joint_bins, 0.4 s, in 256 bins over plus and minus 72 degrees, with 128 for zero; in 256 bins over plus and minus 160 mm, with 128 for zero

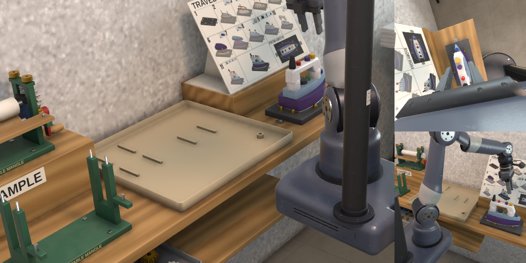R joints 34 20 81 -15 68 56, 416 -307 251, 2 -31 -95, -100 -8 0, 40. Torso joints 512. Base. Camera -758 1189 850, 68 -59 -44, -68 -73 -8

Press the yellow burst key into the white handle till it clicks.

136 126 123 149 150 114 184 128 128 128 128
